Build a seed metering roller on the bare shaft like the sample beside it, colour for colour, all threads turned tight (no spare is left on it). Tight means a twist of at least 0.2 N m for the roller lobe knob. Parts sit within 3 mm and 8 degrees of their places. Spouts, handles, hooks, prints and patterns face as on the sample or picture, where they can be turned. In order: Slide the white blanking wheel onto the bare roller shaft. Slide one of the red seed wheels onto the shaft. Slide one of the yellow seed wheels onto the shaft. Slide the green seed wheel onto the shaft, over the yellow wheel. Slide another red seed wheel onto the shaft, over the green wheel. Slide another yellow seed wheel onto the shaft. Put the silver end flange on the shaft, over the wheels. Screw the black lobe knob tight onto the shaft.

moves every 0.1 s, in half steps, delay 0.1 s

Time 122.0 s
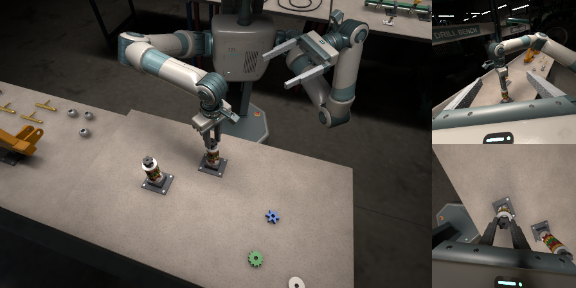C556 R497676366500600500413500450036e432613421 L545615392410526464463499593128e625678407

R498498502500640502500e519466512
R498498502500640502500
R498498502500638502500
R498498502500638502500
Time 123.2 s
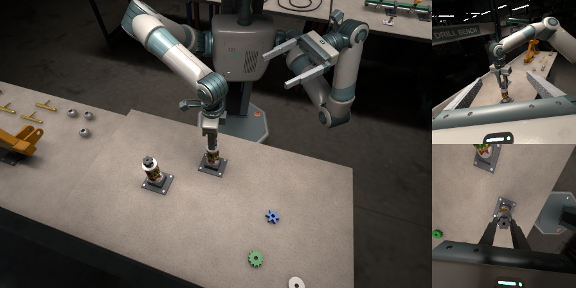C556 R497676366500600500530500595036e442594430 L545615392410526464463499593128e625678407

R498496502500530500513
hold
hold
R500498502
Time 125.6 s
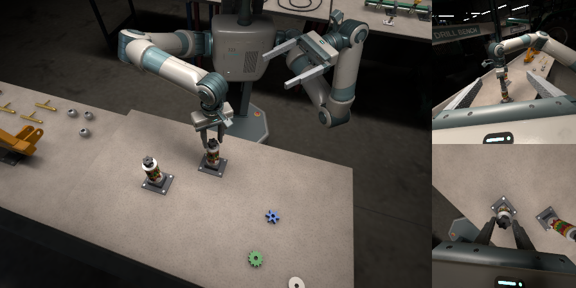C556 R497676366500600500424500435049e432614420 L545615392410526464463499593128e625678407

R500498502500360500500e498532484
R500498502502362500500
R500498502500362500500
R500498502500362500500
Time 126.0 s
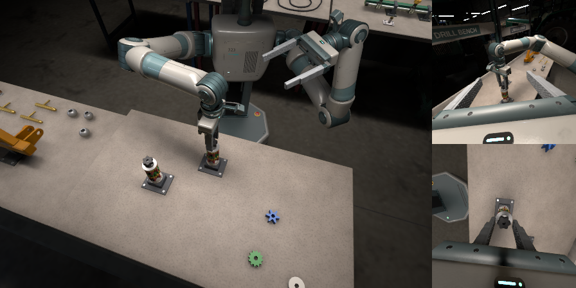C556 R497676366500600500485500401049e431619418 L545615392410526464463499593128e625678407

R498500502500360500500e503528485
R498500502500360500500
R500498502500360500500
R500498502500362500500
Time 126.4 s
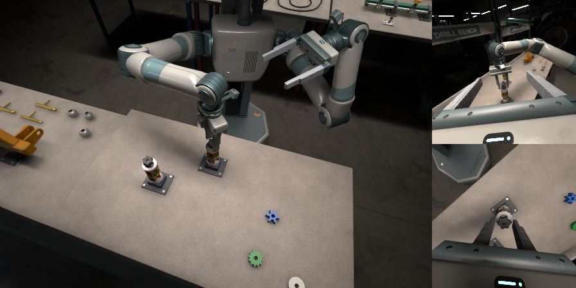C556 R497676366500600500562500421049e430624416 L545615392410526464463499593128e625678407

R500498502500362502500e506524488
R500498502500362500500
R500498502500360500500
R500500502500364500500e504522489
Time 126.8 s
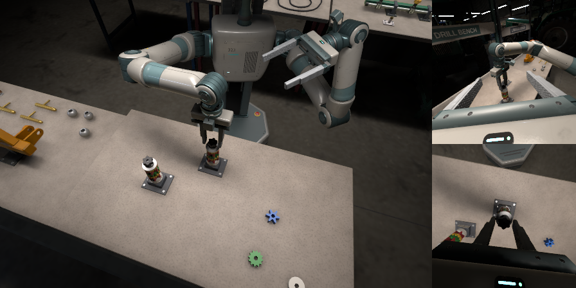C556 R497676366500600500600500501049e430628415 L545615392410526464463499593128e625678407

R498498502500380500500
R498498502500404502500
R501498504500440500500
R500498502
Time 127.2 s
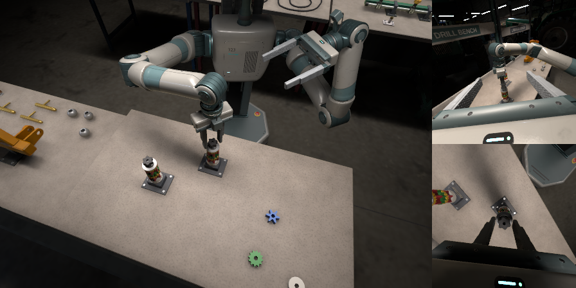C556 R497676366500600500584500555049e430630414 L545615392410526464463499593128e625678407

R500498502
R498498502500498500480
R500500502
hold
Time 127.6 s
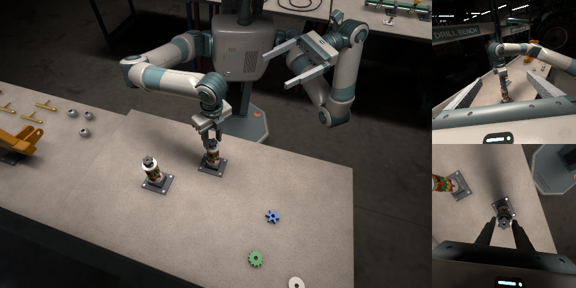C556 R497676366500600500579500561036e430631414 L545615392410526464463499593128e625678407

hold
R500500502500500500492
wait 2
R500500502500526500500
R500500502500554500500
R500500502500590500500
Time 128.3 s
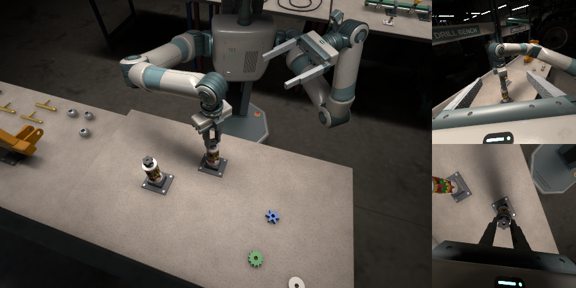C556 R497676366500600500589500546036e430630414 L545615392410526464463499593128e625678407

R498500502500614500500e503482505
R498500502500632500500
R498500502500638500500
R498500502500640502500
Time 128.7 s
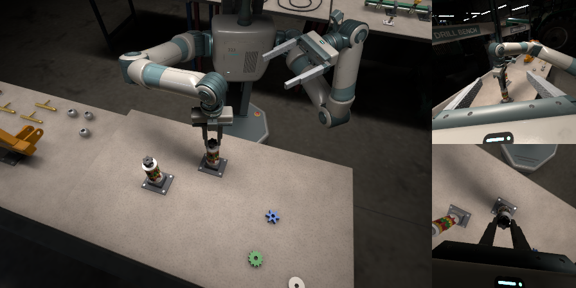C556 R497676366500600500599500483036e430627415 L545615392410526464463499593128e625679407

R498500502500640500500e507476505
R498500502500640500500
R498500502500638500500
R498500502500638502500e508474508
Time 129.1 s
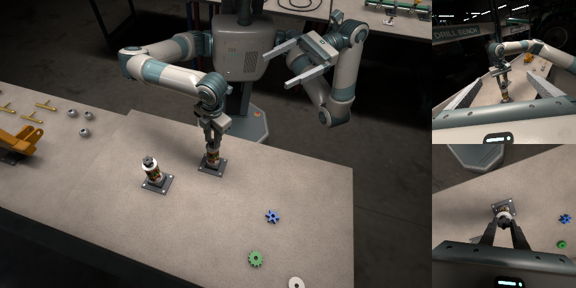C556 R498676366500600500555500416036e430623417 L545615392410526464463499593128e625678407

R498500502500638502500
R498500502500640500500
R498500502500640500500
R498500502500640500500e510472508
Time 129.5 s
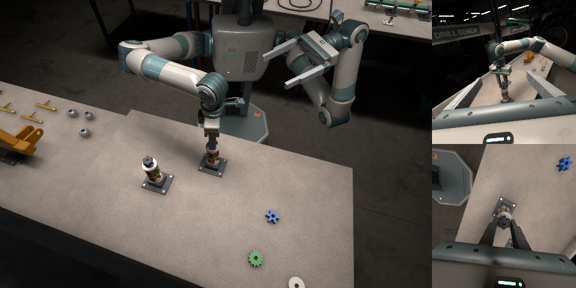C556 R498676366500600500477500403036e431618419 L545615392410526464463499593128e625678407

R498500502500640500500
R498500502500638502500
R498500502500638500500
R498500502500638500500e515468511
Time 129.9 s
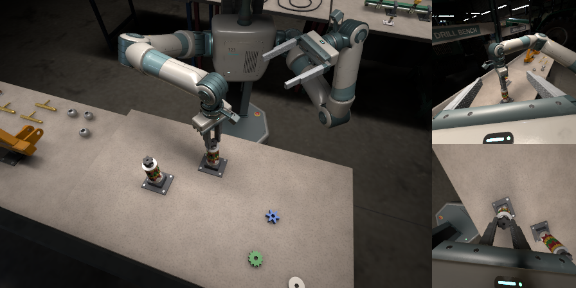C556 R498676366500600500414500450036e432613421 L545615392410526464463499593128e625678407

R499500504500640500500
R499500504500640500500
R499498504500640502500
R499498504500638500500e522466514
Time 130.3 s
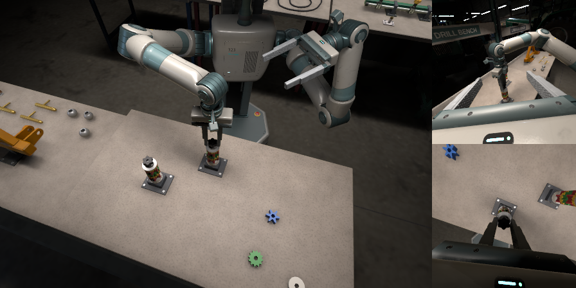C556 R497676366500600500408500538036e434607423 L545615392410526464463499593128e625678407

R499498504500638500500
R499498504500640500500
R499498504500640500500
R501498504500640502500
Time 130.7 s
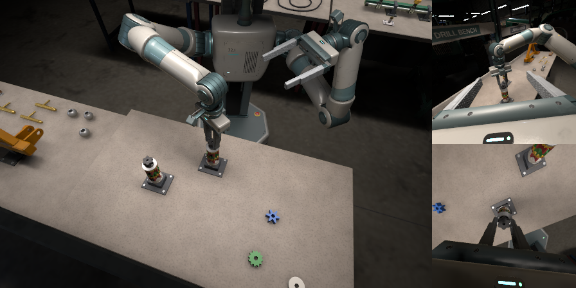C556 R497676366500600500464500593036e437601427 L545615392410526464463499593128e625678407

R500498502500636500500e534462515
R500498502500618500500
R500498502500594500500
R498498502500560500500
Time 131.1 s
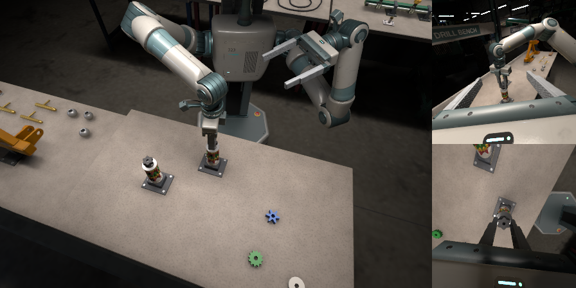C556 R497676366500600500524500597036e441595430 L545615392410526464463499593128e625678407

R498498502500530500513
hold
R500498502
hold
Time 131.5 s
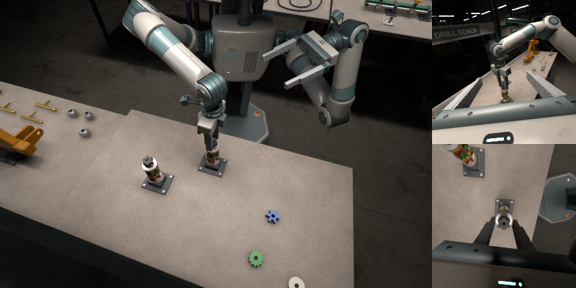C556 R497676366500600500537500593049e442594430 L545615392410526464463499593128e625678407

hold
R500498502500476500500
R500498502500448500500
R498498502500410500500
R498498502500384500500
R498498502500368500500
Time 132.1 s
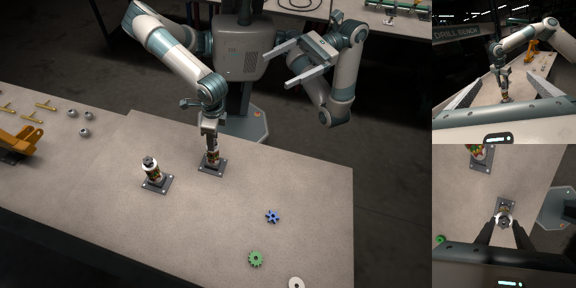C556 R497676366500600500495500600049e439598428 L545615392410526464463499593128e625678407

R498500502500364500500e481540478
R500500502500362500500
R500498502500362500500
R500498502500360500500
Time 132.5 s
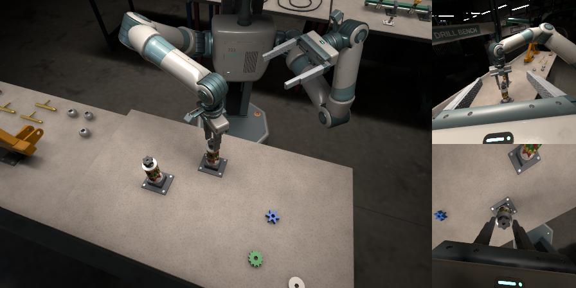C556 R497676366500600500425499566049e436604425 L545615392410526464463499593128e625678407

R500498502500360500500
R500498502500362500500e488536482
R498498502500362500500
R498498502500362500500
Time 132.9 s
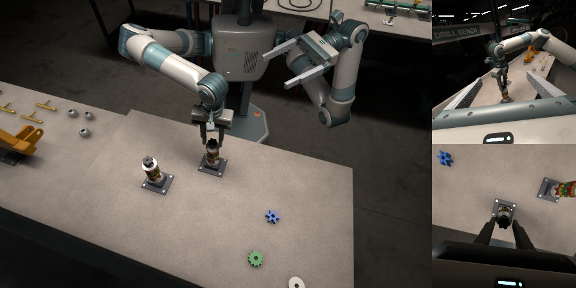C556 R497676366499600500400499500049e433610422 L545615392410526464463499593128e625678407

R500500502500360500500
R500500502502360500500e496534482
R500498502502360500500
R500498502502362500500
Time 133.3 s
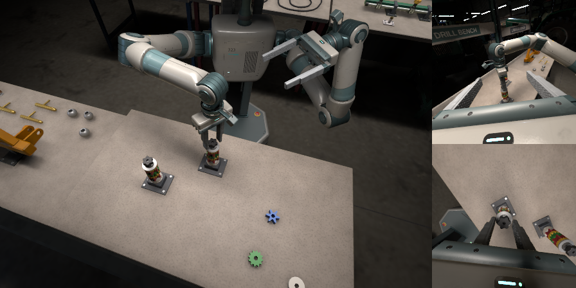C556 R497677366499600500431500427049e431616419 L545615392410526464463499593128e625678407

R500498502500362500500
R500500502500362500500e499532486
R498498502500360500500
R500498502500360500500
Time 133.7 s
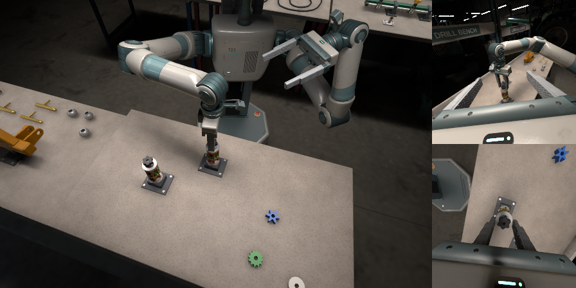C556 R497677366499600500505500400049e431621417 L545615392410526464463499593128e625678407

R500498502502360500500e500526490
R500500502502362500500
R500498502500362500500
R500498502500360500500
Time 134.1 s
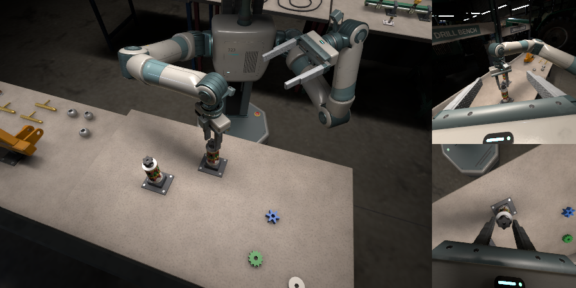C556 R497677366500600500576500435049e430625416 L545615392410526464463499593128e625678407

R500498502500360500500e504524489
R498498502500360500500
R500498502500364500500
R498498502500382500500
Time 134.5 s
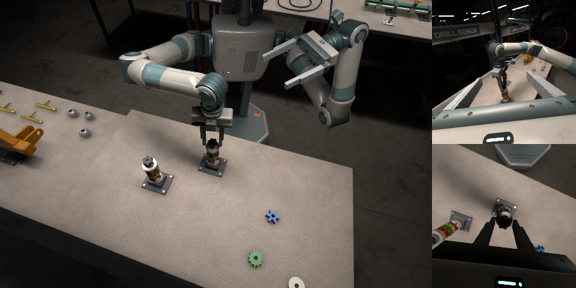C556 R497676366500600500599500512049e430629414 L545615392410526464463499593128e625678407

R500500502500406500500
R500498502500440500500
hold
hold
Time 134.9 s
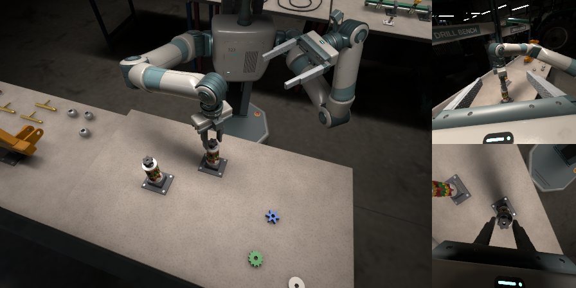C556 R497676366500600500580500559049e430632413 L545615392410526464463499593128e625678407

R500498502500498500480
hold
R500500502
hold
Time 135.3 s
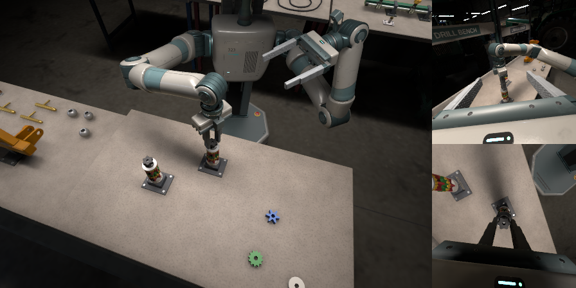C556 R497676366500600500579500561036e430632413 L545615392410526464463499593128e625678407

hold
R500500502500500500492
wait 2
R500500502500526500500e502492502
R500500502500554500500
R500500502500590500500
R498500502500614500500
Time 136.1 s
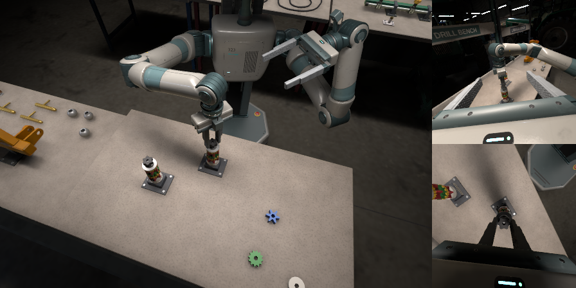C556 R497676366500600500592500539036e430630414 L545615392410526464463499593128e625678407

R498500502500630500500
R498500502500638500500e503480505
R498500502500640502500
R498500502500640502500
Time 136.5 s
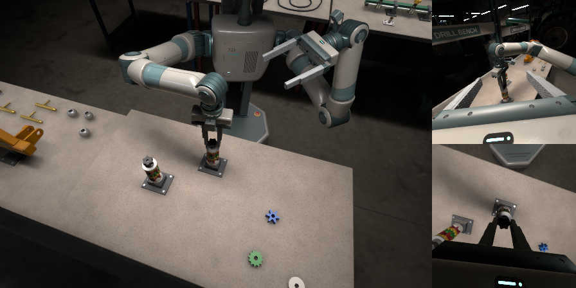C556 R498676366500600500593500464036e430627415 L545615392410526464463499593128e625679407

R498500502500640502500e506476507
R498500502500638500500
R498500502500638502500
R498500502500640502500
